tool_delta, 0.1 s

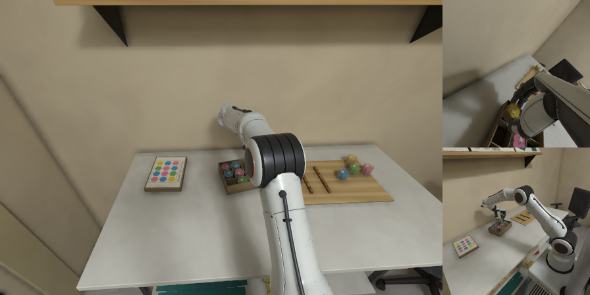R 169 619 749, 5 100 1, 96 -5 26, 38, tips 21 37 177, 33 97 178, 9 96 178, -14 60 81, -31 59 74. Base. Camera 699, 0 60 80, 100 0 0

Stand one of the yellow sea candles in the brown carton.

R500500502500500500485t500505499i500498500m500497499r500499502l501499502 B500500500
